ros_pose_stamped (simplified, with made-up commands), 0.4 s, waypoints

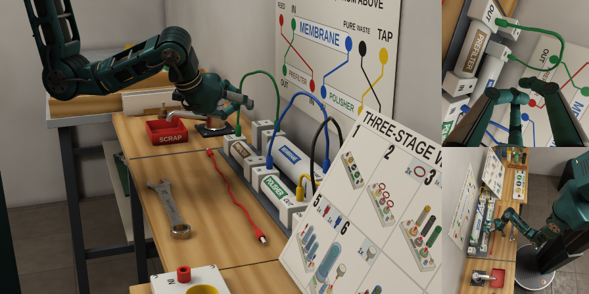R 462 -188 164, 90 9 -43, 44 -18 88, 16, tips 0 17 130, 14 8 152, -14 8 152. Base. Camera -184 -1300 538, 44 83 -34, 88 -48 -3
pose: {position: {x: 0.4619, y: -0.1876, z: 0.1637}, orientation: {x: 0.633, y: 0.559, z: 0.434, w: 0.314}}
gripper: {position: 0.0161}
thumb: {thumb_x: 0.0000, thumb_y: 0.0170, thumb_z: 0.1296}
index: {index_x: 0.0136, index_y: 0.0079, index_z: 0.1521}
middle: {middle_x: -0.0142, middle_y: 0.0082, middle_z: 0.1523}
base: {forward: 0.0000, left: 0.0000, turn_left: 0.000}

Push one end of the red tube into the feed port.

pose: {position: {x: 0.4596, y: -0.2007, z: 0.1534}, orientation: {x: 0.762, y: 0.398, z: 0.445, w: 0.252}}
gripper: {position: 0.0160}
thumb: {thumb_x: 0.0000, thumb_y: 0.0176, thumb_z: 0.1283}
index: {index_x: 0.0135, index_y: 0.0079, index_z: 0.1521}
middle: {middle_x: -0.0143, middle_y: 0.0076, middle_z: 0.1524}
